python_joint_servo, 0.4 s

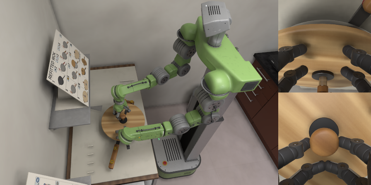R joints -22 -2 80 23 45 -126 26, 518 -17 171, 0 1 -100, 76 65 0, 33, tips 18 -25 146, 18 25 146, -18 5 140, -18 -5 140. L joints 6 -16 74 40 74 -123 -137, 505 110 135, 1 -52 -86, 100 3 0, 50, tips 18 33 146, 18 -33 146, -18 -33 147, -18 33 147. Torso joints 798. Base. Camera 539 723 1327, -12 -62 -78, -99 16 2
right.servo_j([-0.386, -0.030, 1.401, 0.398, 0.791, -2.208, 0.456])
right.gripper.move(0.033)
right.move_thumb(0.018, -0.025, 0.146)
right.move_index(0.018, 0.025, 0.146)
right.move_middle(-0.018, 0.005, 0.140)
right.move_ring(-0.018, -0.005, 0.140)
left.servo_j([0.098, -0.273, 1.288, 0.694, 1.293, -2.146, -2.383])
left.gripper.move(0.050)
left.move_thumb(0.018, 0.033, 0.146)
left.move_index(0.018, -0.033, 0.146)
left.move_middle(-0.018, -0.033, 0.147)
left.move_ring(-0.018, 0.033, 0.147)
torso.move(0.798)
base.move(0.000, 0.000, 0.000)

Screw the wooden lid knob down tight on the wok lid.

right.servo_j([-0.389, -0.058, 1.456, 0.351, 0.763, -2.175, 0.732])
right.gripper.move(0.019)
right.move_thumb(0.018, 0.005, 0.134)
right.move_index(0.018, -0.015, 0.126)
right.move_middle(-0.018, -0.012, 0.130)
right.move_ring(-0.018, 0.012, 0.130)
left.servo_j([0.099, -0.280, 1.273, 0.705, 1.285, -2.125, -2.404])
left.gripper.move(0.054)
left.move_thumb(0.019, 0.033, 0.146)
left.move_index(0.018, -0.037, 0.148)
